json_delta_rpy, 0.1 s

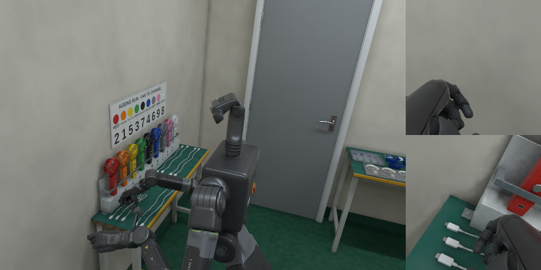R 530 -98 43, 1 27 -96, 100 -5 -1, 10, tips 17 29 107, 18 64 108, 6 44 75, -10 40 66, -22 39 60. L 438 249 163, 67 -33 -67, -66 -67 -34, 12, tips 17 -28 107, 17 -66 108, 7 -44 74, -10 -40 66, -22 -40 59. Base. Camera -197 1015 1023, 27 -88 -38, -94 -32 7

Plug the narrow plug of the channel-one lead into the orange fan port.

{"right": {"position": {"x": -0.1, "y": -0.2, "z": -0.6}}, "left": {"grip": 0.13}}
